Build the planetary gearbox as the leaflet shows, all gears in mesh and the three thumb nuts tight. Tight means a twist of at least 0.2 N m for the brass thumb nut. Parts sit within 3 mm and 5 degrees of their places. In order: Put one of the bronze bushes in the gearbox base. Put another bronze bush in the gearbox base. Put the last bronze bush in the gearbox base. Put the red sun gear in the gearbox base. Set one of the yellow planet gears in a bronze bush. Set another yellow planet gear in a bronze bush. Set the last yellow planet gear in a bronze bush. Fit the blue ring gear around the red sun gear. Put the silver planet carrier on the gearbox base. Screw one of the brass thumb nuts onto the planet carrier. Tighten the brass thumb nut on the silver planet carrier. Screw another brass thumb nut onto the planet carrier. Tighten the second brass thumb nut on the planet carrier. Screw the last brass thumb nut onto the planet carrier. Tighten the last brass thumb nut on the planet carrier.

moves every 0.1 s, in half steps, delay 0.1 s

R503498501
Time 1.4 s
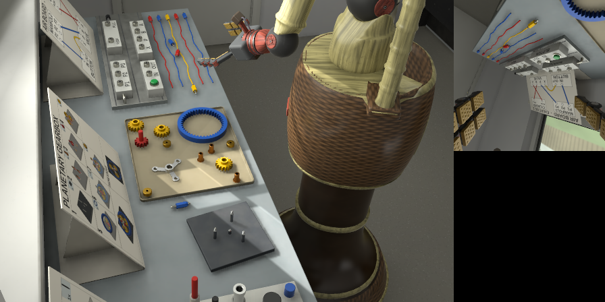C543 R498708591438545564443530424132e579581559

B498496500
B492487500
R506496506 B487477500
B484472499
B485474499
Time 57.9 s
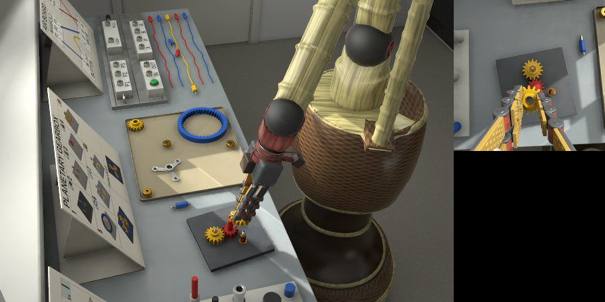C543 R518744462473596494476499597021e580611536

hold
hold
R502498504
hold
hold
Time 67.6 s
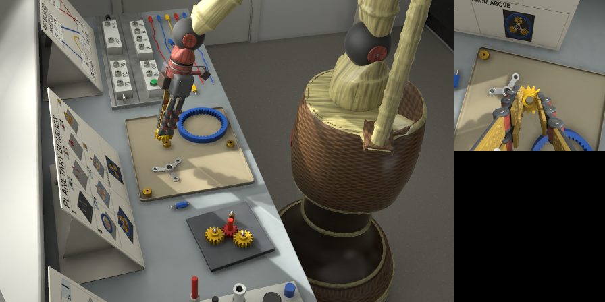C543 R469741534475596485446499584021e564607564

R572498410499476498500
R572498410497476499500
R573498412497476499500
R573496412499476498500
R572496410499476498500
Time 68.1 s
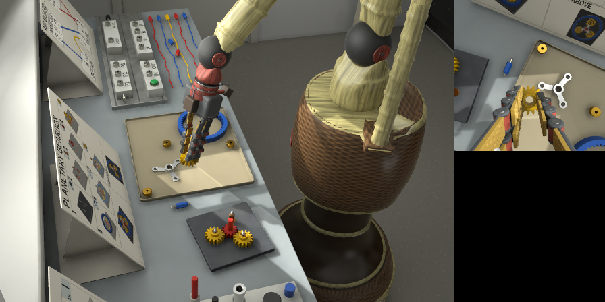C543 R487741510479596481430499571021e572605558

R571496408497476499500
R572498410497476499500
R571500415499478498500
R564502421499480498500
R550510437497482499500
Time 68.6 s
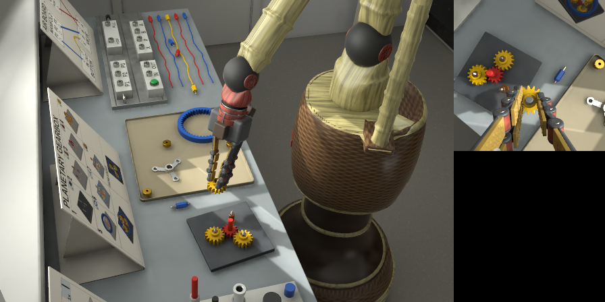C543 R505741486484596478417499555021e577605551

R537514455497486499500
R522510477
hold
hold
hold
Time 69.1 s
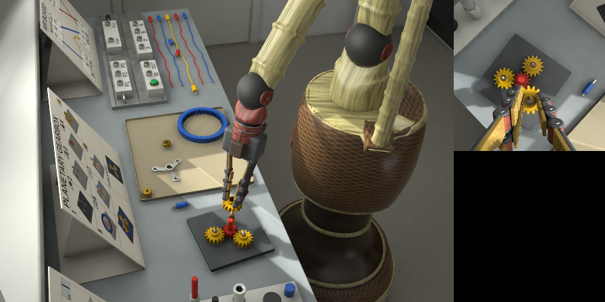C543 R512744477486596475412500548021e577607548

R503510501500506500500
R504524500501510502500
R505530502501508502500
R504528503
R504520503
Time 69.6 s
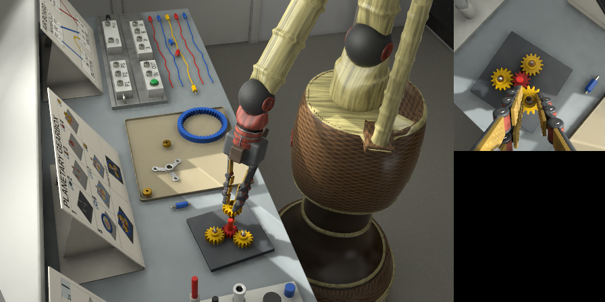C543 R512750477484596477415499553021e575609545

R501514502
R503514501
R504516503
R504516503
R501514502
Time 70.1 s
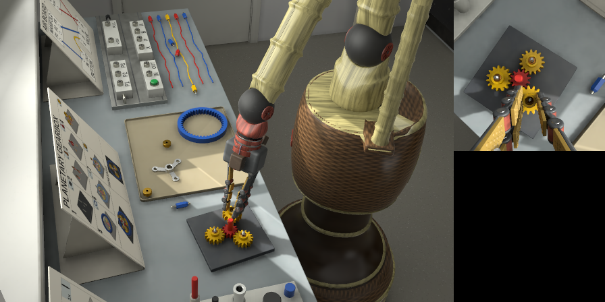C543 R512756477484596476415499553021e573611543

R501512502
R502510504
hold
R503498501
hold
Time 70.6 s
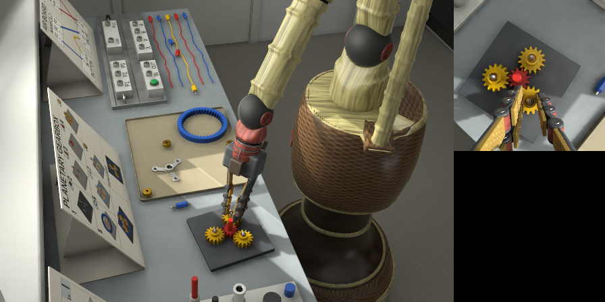C543 R512758477484596476415499553021e571613542

hold
R501496502500500500511
hold
hold
hold
hold
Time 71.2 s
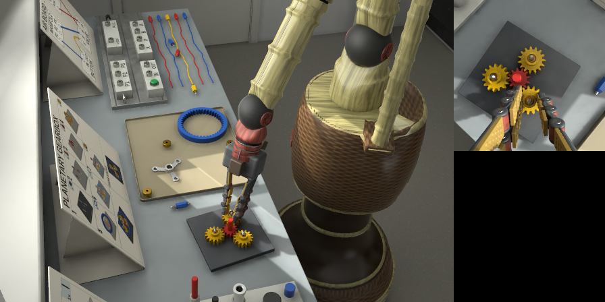C543 R512758477485596477415499553033e571613542

hold
hold
hold
R504470503500502500500
R501442506500506500500
R494426528500514500500
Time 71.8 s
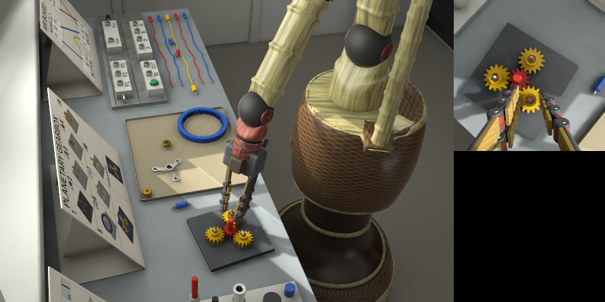C543 R512753478484596477416499554032e574610544

R489428556500522500500
R482448582500528500500
R478472595500530500500
R476490605501530497500
R475496606502530499500
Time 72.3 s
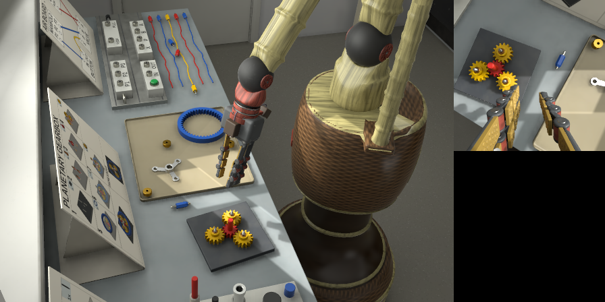C543 R506742502479596481433501575032e581602558

R476498608502530499500
R478498609502530499500
R477498610503532501500
R476498608503532501500
R476498608503530501500
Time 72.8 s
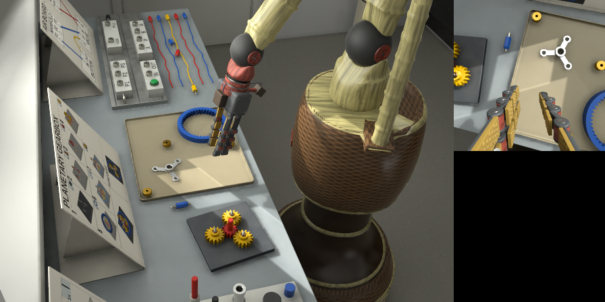C543 R500742527476596486454501589032e583600567

R476500608502530499500
R476508608502530499500
R477518603503530501500
R483540584503530501500
R489560560503528501500
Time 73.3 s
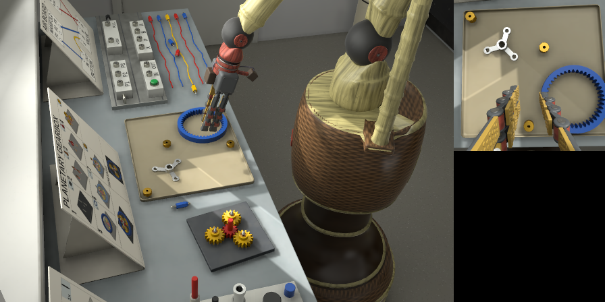C543 R494746553474596493479502598032e580601572

R495564534503522501500
R500554513503516501500
R504528503503510501500
R504508503
hold
